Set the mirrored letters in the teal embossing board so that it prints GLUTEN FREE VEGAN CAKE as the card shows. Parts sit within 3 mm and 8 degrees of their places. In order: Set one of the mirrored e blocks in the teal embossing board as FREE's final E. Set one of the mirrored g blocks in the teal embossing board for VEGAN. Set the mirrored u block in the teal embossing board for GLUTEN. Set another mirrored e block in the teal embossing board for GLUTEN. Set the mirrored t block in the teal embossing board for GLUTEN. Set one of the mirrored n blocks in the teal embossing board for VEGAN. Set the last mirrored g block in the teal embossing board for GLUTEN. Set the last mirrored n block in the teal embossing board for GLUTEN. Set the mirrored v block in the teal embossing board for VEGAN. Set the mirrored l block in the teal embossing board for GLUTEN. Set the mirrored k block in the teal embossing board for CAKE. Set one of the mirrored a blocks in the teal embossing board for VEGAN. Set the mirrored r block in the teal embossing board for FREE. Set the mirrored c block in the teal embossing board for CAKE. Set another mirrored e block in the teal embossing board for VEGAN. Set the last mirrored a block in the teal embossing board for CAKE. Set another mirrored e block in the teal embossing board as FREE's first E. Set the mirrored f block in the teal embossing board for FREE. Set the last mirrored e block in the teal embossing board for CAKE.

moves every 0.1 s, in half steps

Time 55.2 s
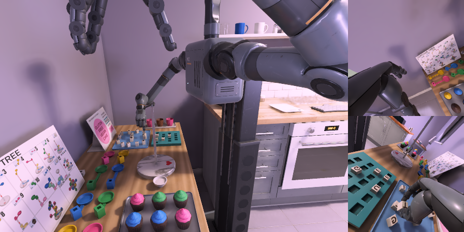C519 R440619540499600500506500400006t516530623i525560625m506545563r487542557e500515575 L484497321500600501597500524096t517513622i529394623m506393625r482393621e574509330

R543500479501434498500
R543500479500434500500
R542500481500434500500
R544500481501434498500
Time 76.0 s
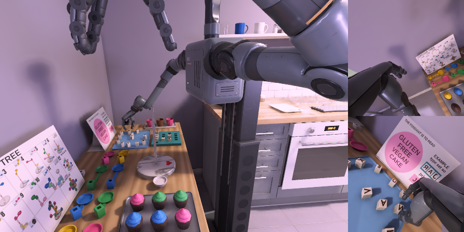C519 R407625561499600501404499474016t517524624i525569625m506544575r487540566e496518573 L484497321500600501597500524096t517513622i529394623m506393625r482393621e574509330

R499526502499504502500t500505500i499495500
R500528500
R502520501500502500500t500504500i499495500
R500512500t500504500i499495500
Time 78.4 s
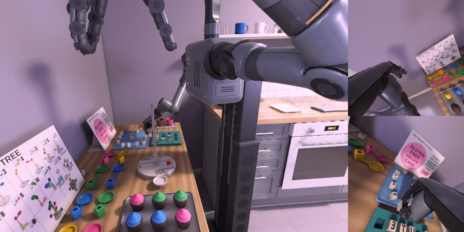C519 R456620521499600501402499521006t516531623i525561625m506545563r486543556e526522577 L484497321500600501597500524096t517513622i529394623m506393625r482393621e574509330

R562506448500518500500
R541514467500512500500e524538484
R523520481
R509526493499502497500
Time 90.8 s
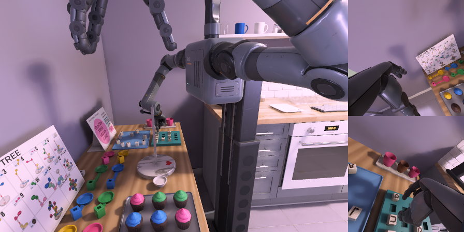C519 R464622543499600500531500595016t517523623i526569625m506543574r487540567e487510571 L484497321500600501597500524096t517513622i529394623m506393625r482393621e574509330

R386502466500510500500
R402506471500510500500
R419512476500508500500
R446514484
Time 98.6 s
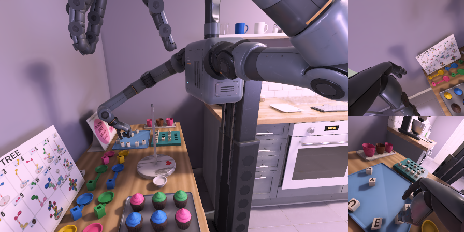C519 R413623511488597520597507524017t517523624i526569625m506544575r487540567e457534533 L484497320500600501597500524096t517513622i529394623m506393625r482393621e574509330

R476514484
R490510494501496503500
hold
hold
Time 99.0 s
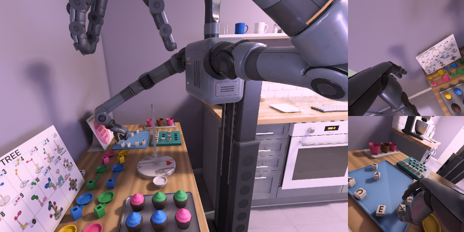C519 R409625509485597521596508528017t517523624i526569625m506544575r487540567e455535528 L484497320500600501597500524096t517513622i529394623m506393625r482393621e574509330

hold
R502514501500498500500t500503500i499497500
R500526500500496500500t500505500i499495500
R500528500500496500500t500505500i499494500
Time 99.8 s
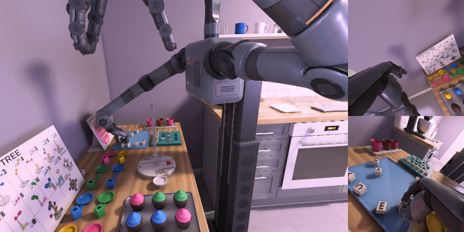C519 R409630509485597521595508531007t516529624i525561626m506544575r487540567e456537524 L484497321500600501597500524096t517513622i529394623m506393625r482393621e574509330

Rt501506498i499493497m500500498r500500498
R498498499t501511496i499489495m500500497r500500497
R498494499t501512497
R500482500t502513497i499489496m500500497r500500497
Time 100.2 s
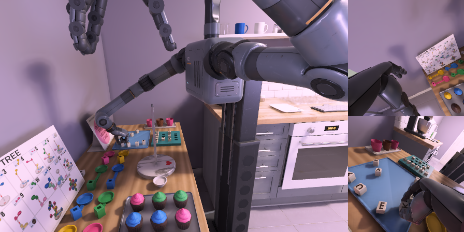C519 R409630509485597521595508531006t516529623i525560625m506544573r487540564e456537525 L484497321500600501597500524096t517513622i529394623m506393625r482393621e574509330

R502472501t503512497m500500497r500500497
R501464503500502500500m500500497
R507460503500506500500m500500497r500500497
R524464505500518500500
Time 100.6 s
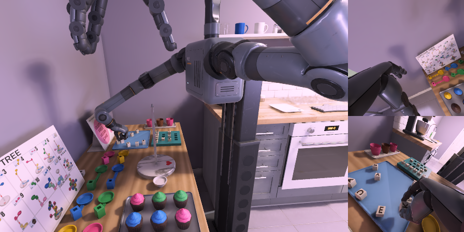C519 R410623509485597521595509529005t515530623i525560625m506544569r487540561e456534530 L484497320500600501597500524096t517513622i529394623m506393625r482393621e574509330

R546474510501532498500m500500497r500501497
R569488517501550498500
R586496522500564500500m500500497r500501498
R593500525500568500500
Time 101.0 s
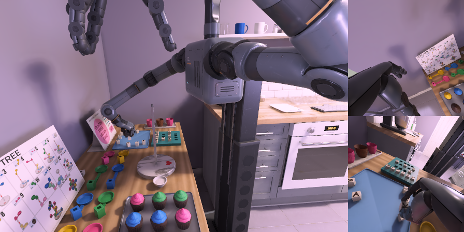C519 R424619512493597525600509495005t515530623i525560625m506544566r487541558e462533543 L484497320500600501597500524096t517513622i529394623m506393625r482393621e574509330

R596500524498570499500
R596502524498570499500m500501499r500501499
R594502523498570499500
R594502523498570499500
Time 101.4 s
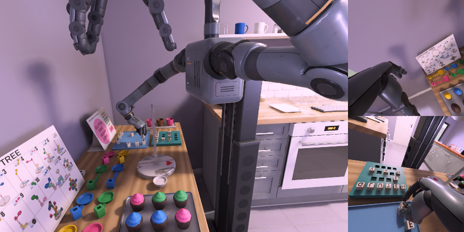C519 R444620517506597525584509447006t515530623i525560625m506545564r486542557e478529560 L484497321500600501597500524096t517513622i529394623m506393625r482393621e574509330

R595502526498570499500
R597502527498570499500
R597500527498570499500
R597500527498572499500
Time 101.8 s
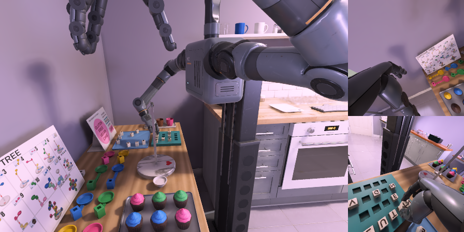C519 R465620523517597518547508412006t515530623i525560625m506545564r486543557e495517573 L484497321500600501597500524096t517513622i529394623m506393625r482393621e574509330

R596500524498570499500
R592500523497568501500
R586500522497566501500
R577504523500558500500
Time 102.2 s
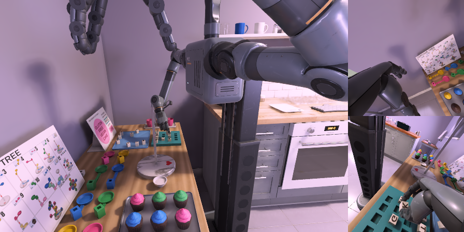C519 R485619527524597506499507400006t515530623i525560625m506545564r486543557e506498576 L484497321500600501597500524096t517513622i529394623m506393625r482393621e574509330

R565508520502548501500
R545514516502532501500
R528520511502518501500
R512526507501508503500t504512497
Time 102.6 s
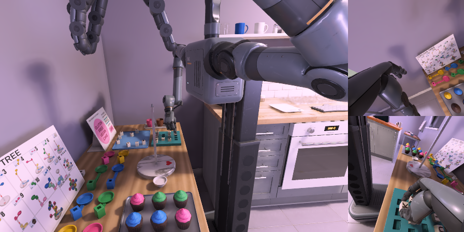C519 R495621530525597501475508403006t515530623i525560625m506545564r486543557e509493576 L484497320500600501597500524096t517513622i529394623m506393625r482393621e574509330

R505528504
R501520503
R500508500500502500500
hold
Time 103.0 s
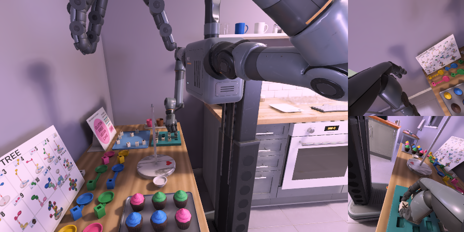C519 R496626531524597500472507404006t516530623i525560625m506545564r486543557e511497577 L484497321500600501597500524096t517513622i529394623m506393625r482393621e574509330

hold
hold
R499504502500496500500
R499508502500494500500
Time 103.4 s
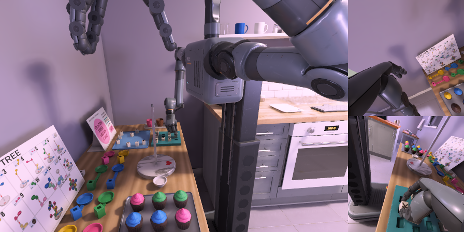C519 R496626531524597501472508404006t516530623i525560625m506545564r486543557e511498577 L484497320500600501597500524096t517513622i529394623m506393625r482393621e574509330

R499510502
R500510500
R500510500
R500510500
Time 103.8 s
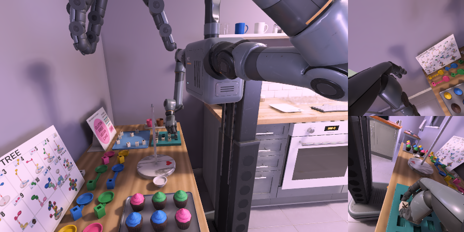C519 R496629531524597501474508404006t516530623i525560625m506545564r486543557e512500578 L484497321500600501597500524096t517513622i529394623m506393625r482393621e574509330

hold
hold
hold
R500502500t502507498i499493498
Rt500501500i500499500
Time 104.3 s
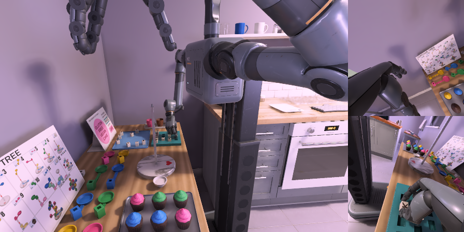C519 R496630531524597501474508404006t516530623i525560625m506545564r486543557e512502578 L484497321500600501597500524096t517513622i529394623m506393625r482393621e574509330

R500502500t500499500i500501500
R499502502t500498500i500501500
Rt500498500i500502500
R500498500t500497500i500502500
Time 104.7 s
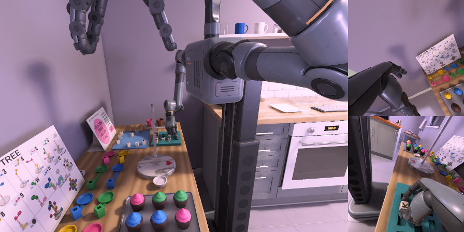C519 R496630531524597501474507404009t516528623i525563625m506545564r486543557e512502578 L484497321500600501597500524096t517513622i529394623m506393625r482393621e574509330

R500496500t501495500i501507499m500499503r500499503
R500492500t501496500i501506500m500500506r500498506
R500486500m500500506r500498507
R500478500m500500506r500499506
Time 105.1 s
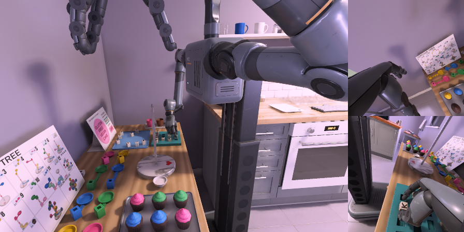C519 R496628531524597501474508404017t517523623i525569625m506544569r487541562e512500578 L484497321500600501597500524096t517513622i529394623m506393625r482393621e574509330

R496472498m500500505r500500504
R488472502500502500500m500499504r500500503
R469478507499510502500
R445488512500516506500
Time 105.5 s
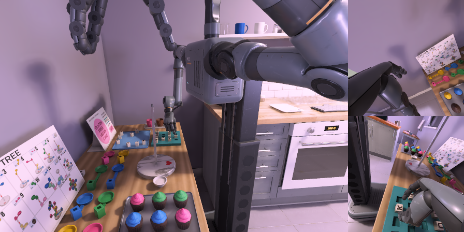C519 R492623532524597500471507404017t517523623i526569625m506544574r487540566e509493576 L484497320500600501597500524096t517513622i529394623m506393625r482393621e574509330

R418496521501524509500m500500501
R396500527503530510500
R385502528502534512500
R383502528502534512500
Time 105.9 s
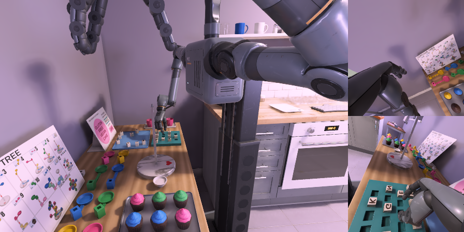C519 R472622537517599497452505413017t517523623i526569625m506544575r487540567e509496577 L484497321500600501597500524096t517513622i529394623m506393625r482393621e574509330

R385502528503534510500
R385500527504534510500
R385500527506534511500
R385502527506534511500
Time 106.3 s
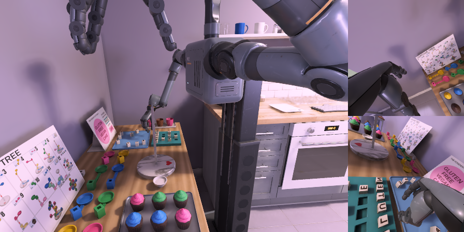C519 R447622543509600496431503428017t517523623i526569625m506544575r487540567e508503577 L484497321500600501597500524096t517513622i529394623m506393625r482393621e574509330

R384502526506534511500
R388502526506532511500
R400506522507528509500
R419512519506524507500
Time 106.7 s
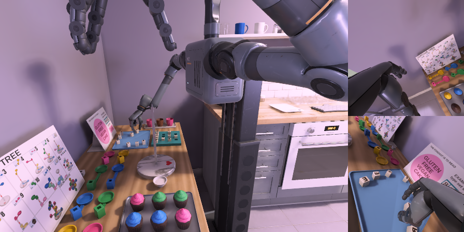C519 R423623548501600499416500446017t517523623i526569625m506544575r487540567e502511576 L484497321500600501597500524096t517513622i529394623m506393625r482393621e574509330

R445514512505518504500
R469512507503510503500
R488508504
hold
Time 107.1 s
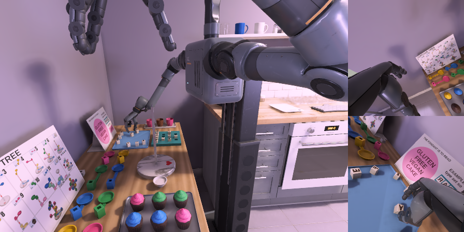C519 R415625550499600500412499453017t517523623i526569625m506544575r487540567e498516574 L484497321500600501597500524096t517513622i529394623m506393625r482393621e574509330

R500500500
hold
R500502500t500502500i500496500
R500514500500498500500t500505500i500494500
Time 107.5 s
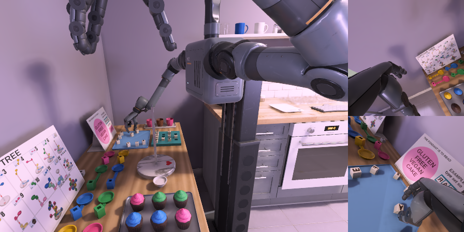C519 R415625550499600501412499453016t517523623i525569625m506544575r487540567e499516574 L484497321500600501597500524096t517513622i529394623m506393625r482393621e574509330

R500524500500494500500
R500526500t500504500i500494500
R500520500t500504500i500494500
R500512500i500494500
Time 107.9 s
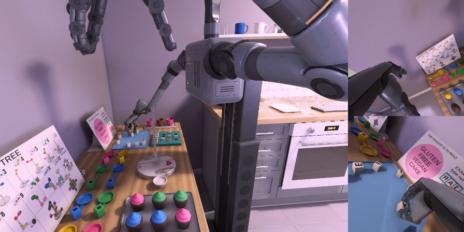C519 R415630550499600500413499451008t517528624i525562625m506544575r487540567e498520573 L484497321500600501597500524096t517513622i529394623m506393625r482393621e574509330

Rt500501500i500497499
Rt501506498i500493497m500500498r500500499
Rt501510497i499490496m500500497r500500497
R500498500t501512497i499489496
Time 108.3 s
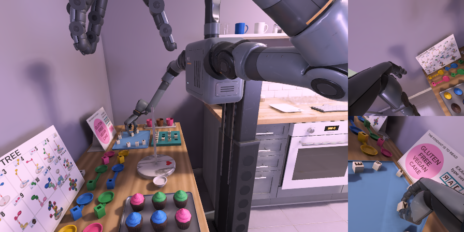C519 R415631550499600501413499451006t516529623i525560625m506544573r487540565e498521573 L484497321500600501597500524096t517513622i529394623m506393625r482393621e574509330

R500492500t502512497i499489496m500500497r500500497
R500482500m500500497r500500497
R501474498m500500497r500500497
R503466499500498500500m500500497r500500497
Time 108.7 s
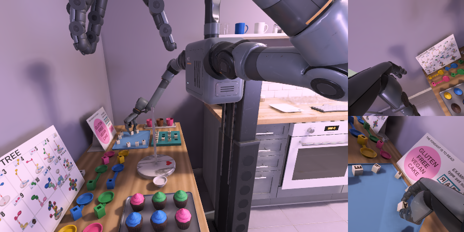C519 R415626550499600501413499450006t516529623i525560625m506544569r487540561e498518574 L484497321500600501597500524096t517513622i529394623m506393625r482393621e574509330

R505460498500494500500
R517464494500482500500m500500497r500501497
R535474488500468500500
R552488484501452498500m500500497r500501498
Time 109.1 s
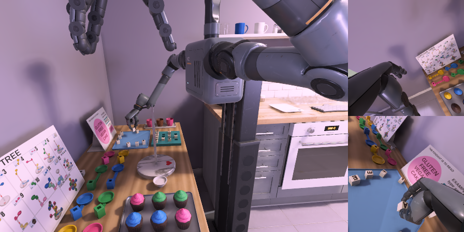C519 R420620548498600501423499436006t516529623i525560625m506544566r487541558e499510575 L484497321500600501597500524096t517513622i529394623m506393625r482393621e574509330

R563496478499440497500
R568500476498434499500t503511497i499488496m500501498r500501499
R570500477498432499500
R572502478499432497500
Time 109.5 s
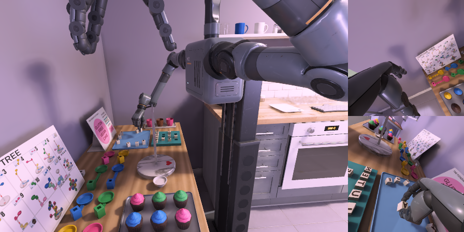C519 R434620543498600500462500408006t516529623i525560625m506545564r487542557e499506575 L484497321500600501597500524096t517513622i529394623m506393625r482393621e574509330

R570500477499432497500
R573500476499434497500
R573500476500434500500
R571500475500432500500
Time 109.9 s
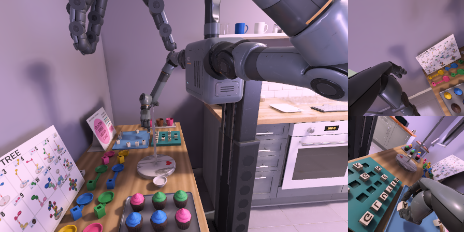C519 R449620538498600500510500400006t516529623i525560625m506545564r486542557e498505575 L484497321500600501597500524096t517513622i529394623m506393625r482393621e574509330

R570500477501432498500
R572500478501432498500
R570498477499432497500
R572500478499432497500
